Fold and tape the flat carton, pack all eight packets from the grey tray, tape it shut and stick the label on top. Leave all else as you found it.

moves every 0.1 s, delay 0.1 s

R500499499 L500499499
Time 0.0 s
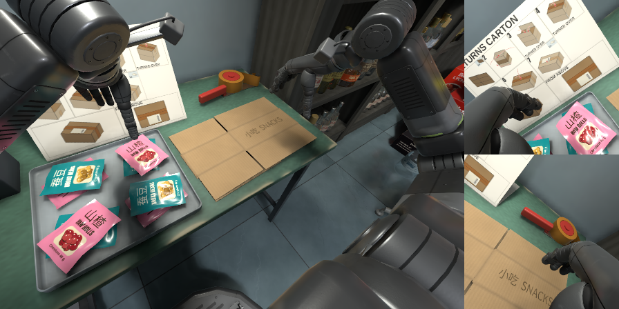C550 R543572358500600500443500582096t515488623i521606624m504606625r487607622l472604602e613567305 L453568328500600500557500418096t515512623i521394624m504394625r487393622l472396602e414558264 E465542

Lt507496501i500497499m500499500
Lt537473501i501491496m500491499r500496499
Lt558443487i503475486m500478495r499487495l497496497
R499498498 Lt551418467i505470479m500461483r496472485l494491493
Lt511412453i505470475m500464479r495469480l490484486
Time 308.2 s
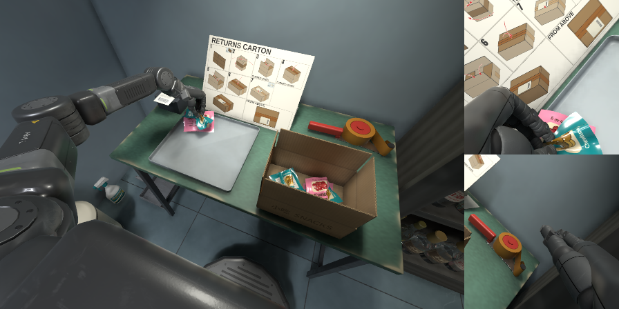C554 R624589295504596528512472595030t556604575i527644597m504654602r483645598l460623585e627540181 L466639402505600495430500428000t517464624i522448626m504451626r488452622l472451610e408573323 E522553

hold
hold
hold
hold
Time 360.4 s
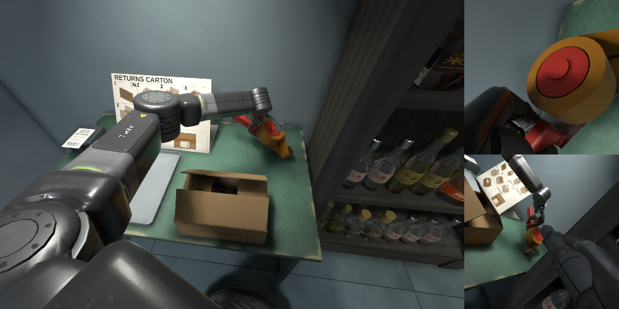C548 R603585269482594529452466581028t556604574i526641601m504653602r482644597l460623585e618546160 L517633411458587524437490423015t519466623i518435626m505438626r488441620l472440609e456568343 E531546

L499483499510515506500
L499483498511514506500t497464482i499527488r500504499
L498483499512514506500i498525489
L499483499512514506500e487491501
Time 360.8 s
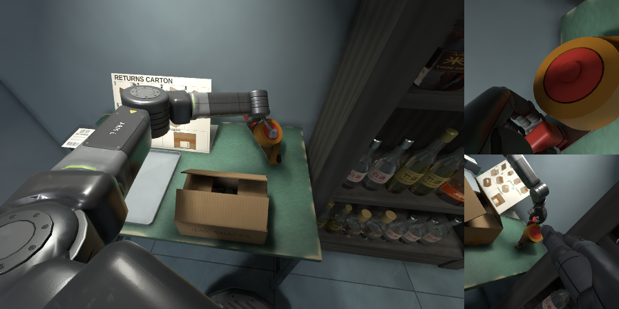C548 R603585269482594529452466581028t556604574i526641601m504653602r482644597l460623585e618546160 L517627412456579542425494434015t516467623i518436625m505437626r488439621l472440609e451566343 E531546

L498485498512514506500i502527488e487491501
L498484498512513505500i496523490r500506498l501503499
L498483498512513505500
L499478497512513505500
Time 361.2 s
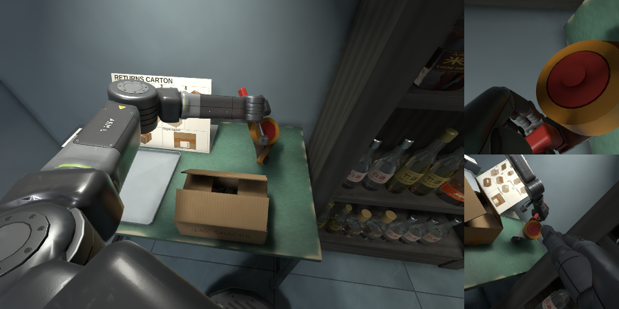C548 R603585269482594529452466581028t556604574i526641601m504653602r482644597l460623585e618546160 L516620412460567563414497449016t514468624i522437625m505438626r487438621l472439609e445563343 E531546

Ri500503496 L499473495513513505500t502461480r501506498l501502500
L499465494514512504500
L498461493514511504500
L498456493514511503500
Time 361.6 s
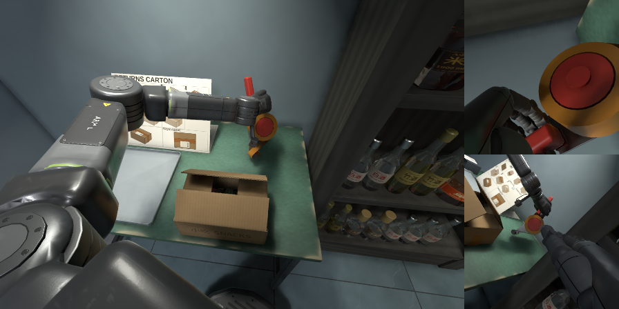C548 R603585269482594529452466581028t556604574i526641601m504653602r482644597l460623585e618546160 L517609411469550581406498465016t515469624i524438625m505438626r487439621l473439609e438560342 E531546

L499455493514512503500e480484496
L499455493514512502500
L499456492514512502500
L498457493514512501500
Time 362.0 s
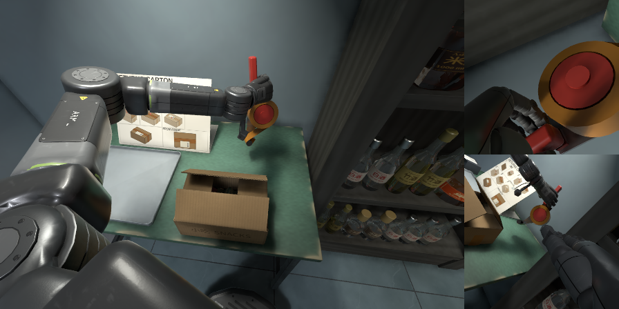C548 R603585269482594529452466581028t556604574i526641600m504653602r482644597l460623585e618546160 L517588408484528594401500483016t515469624i524438625m505438626r487439621l473439609e428554340 E531546

L498457493514512501500
L498457494515512500500
L499460494514511500500t503461480m499514493l500503499e482493492
L498466495512510500500e485494493
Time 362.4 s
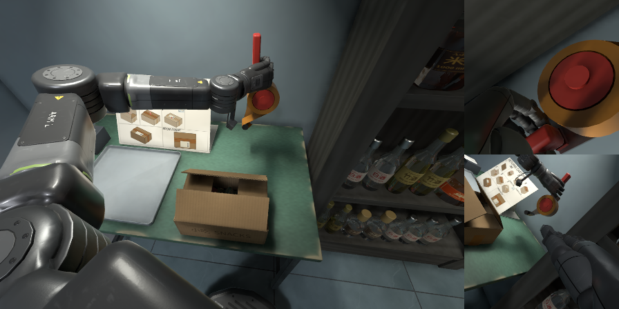C548 R603584269483594529452466581028t556604574i526641600m504653602r482644597l460623585e618546160 L517573406498510599400500498016t515469624i524438625m505438626r487438621l473439609e421552337 E531546

L499475496508507499500e490496495
L499489498504504499500
hold
hold
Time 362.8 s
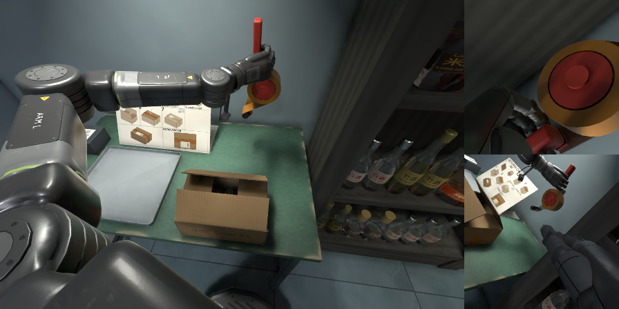C548 R603585269483594529452466581028t556604574i526641600m504653602r482644597l460623585e618546160 L518565405507500600400500507016t515469624i524438625m504438625r487439621l473440609e417551335 E531546

hold
Lt503460480i496523490
B497501503
B488502513
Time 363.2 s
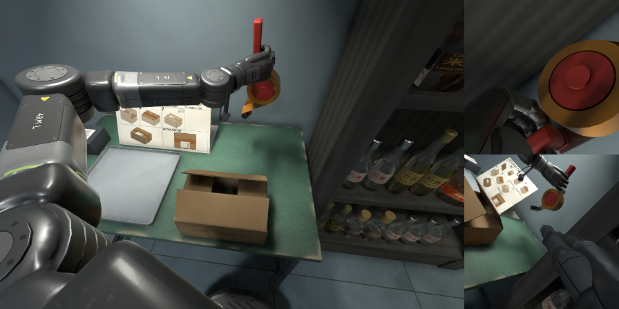C548 R603585269483594529452466581028t556604574i526641600m504653602r482644597l460623585e618546160 L518565405507500600400500507016t516470624i528439625m504439625r488439621l473440609e417551335 E531546

L498497498 B474503528
Lt503457478m501511495 B461505543
L494494494 B450506553
Li490521489l500502500 B443507560
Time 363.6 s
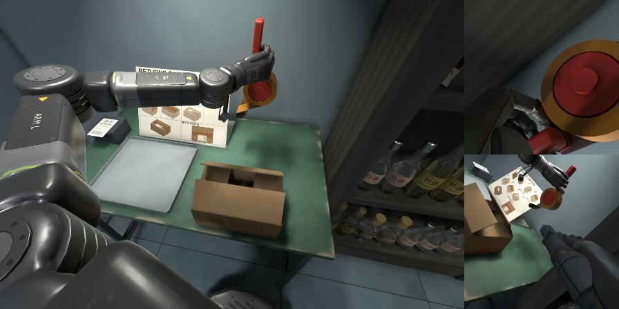C548 R602585268482594529452466581028t556604574i526641600m504653602r482644597l460623585e616545158 L517564404507500600400500507016t516471625i530442624m505440624r488439621l474440609e415551334 E531546

B440506564
B440506565
Lt504458479i501519492 B445506560
B452506552
